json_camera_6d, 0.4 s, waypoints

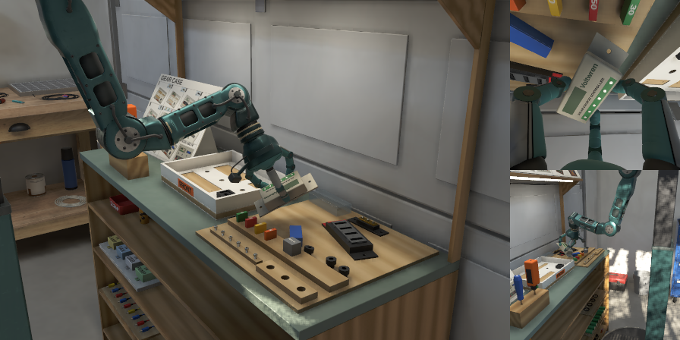R 60 35 1264, 40 67 63, -25 -58 78, 64, tips 0 -49 153, 32 18 151, -31 18 151. Base. Camera 1389, -1 -95 -32
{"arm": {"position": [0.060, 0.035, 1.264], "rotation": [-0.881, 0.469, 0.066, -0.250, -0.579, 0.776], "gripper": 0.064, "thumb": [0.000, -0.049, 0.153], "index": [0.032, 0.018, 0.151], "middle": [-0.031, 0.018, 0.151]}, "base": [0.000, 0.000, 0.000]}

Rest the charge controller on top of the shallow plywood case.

{"arm": {"position": [0.041, 0.014, 1.265], "rotation": [-0.773, 0.346, 0.531, 0.018, -0.825, 0.565], "gripper": 0.049, "thumb": [0.000, -0.027, 0.148], "index": [0.028, 0.005, 0.149], "middle": [-0.028, 0.005, 0.148]}, "base": [0.000, 0.000, 0.001]}
